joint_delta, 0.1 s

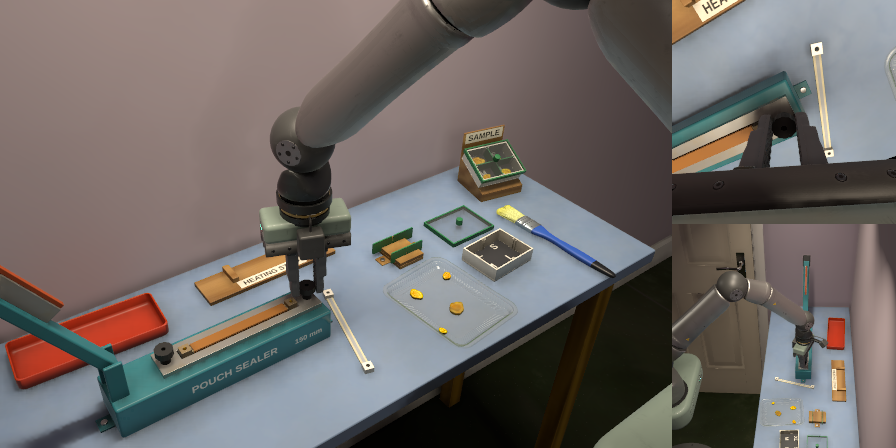R joints -22 45 5 94 -6 41 51, 545 236 84, 0 -1 -100, -37 -93 1, 22. Torso joints 472. Camera -42 614 685, 66 -48 -58, -58 -81 1

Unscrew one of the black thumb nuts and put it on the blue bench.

R553505572501429507262489
